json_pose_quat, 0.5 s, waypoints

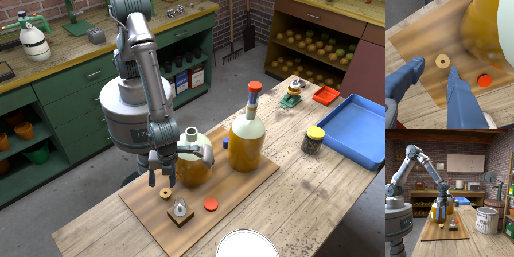R 539 6 989, 0 -1 -100, 35 94 0, 53. Camera 1120 -108 1813, -68 24 -69, 34 94 -2
{"arm": {"position": [0.539, 0.006, 0.989], "rotation": [0.003, 0.180, 0.984, -0.003], "gripper": 0.053}}

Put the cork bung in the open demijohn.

{"arm": {"position": [0.536, 0.008, 0.923], "rotation": [0.002, 0.178, 0.984, -0.001]}}
